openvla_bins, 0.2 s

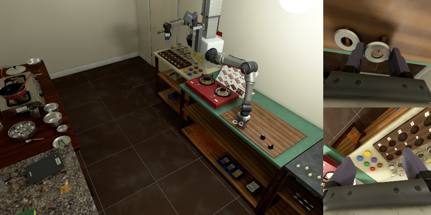R 65 -785 2595, 1 78 63, -10 -63 77, 94. L 700 137 1930, 1 78 63, 54 53 -66, 51. Base. Camera 2165, -1 -78 -63

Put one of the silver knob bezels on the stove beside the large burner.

128 128 128 128 128 128 255 120 92 137 127 126 126 125 128 128 128
